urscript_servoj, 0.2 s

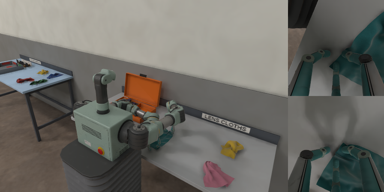R joints 85 10 -107 51 -108 85 21, 636 -101 16, 3 0 -100, -100 9 -3, 36, tips 0 -26 146, 23 13 147, -23 13 147. L joints 72 1 -92 98 -142 110 126, 380 -89 16, -2 0 -100, 44 90 -1, 35, tips 0 26 147, 22 -12 146, -21 -12 147. Torso joints 369. Base. Camera -569 -685 966, 74 52 -43, 58 -81 1
servoj([1.4849, 0.1733, -1.8692, 0.8894, -1.8906, 1.4858, 0.3705]) # right
rq_move(191) # right
set_thumb([0.000, -0.026, 0.146]) # right
set_index([0.023, 0.013, 0.147]) # right
set_middle([-0.023, 0.013, 0.147]) # right
servoj([1.2619, 0.0141, -1.6027, 1.7124, -2.4818, 1.9135, 2.2022]) # left
rq_move(193) # left
set_thumb([0.000, 0.026, 0.147]) # left
set_index([0.022, -0.012, 0.146]) # left
set_middle([-0.021, -0.012, 0.147]) # left
set_torso([0.369])
set_base([0.000, 0.000, 0.0000])

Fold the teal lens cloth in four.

servoj([1.4820, 0.1725, -1.8695, 0.8875, -1.8909, 1.4837, 0.3707]) # right
rq_move(189) # right
set_thumb([0.000, -0.024, 0.146]) # right
set_index([0.022, 0.013, 0.148]) # right
set_middle([-0.022, 0.013, 0.147]) # right
servoj([1.2595, 0.0157, -1.6038, 1.7094, -2.4812, 1.9113, 2.1996]) # left
rq_move(188) # left
set_thumb([0.000, 0.026, 0.148]) # left
set_index([0.020, -0.012, 0.147]) # left
set_middle([-0.022, -0.013, 0.148]) # left
